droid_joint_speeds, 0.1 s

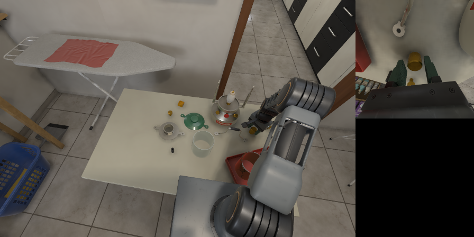R joints 20 59 88 0 33 -150, 529 -168 39, 0 0 -100, 76 65 0, 42. Torso joints 576. Base. Camera 11 177 812, 56 8 -83, 15 -99 0

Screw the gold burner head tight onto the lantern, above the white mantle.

[0.01, 0.04, -0.03, 0.00, -0.02, -0.01, 0.55, 0.000, 0.000, 0.000, 0.00]
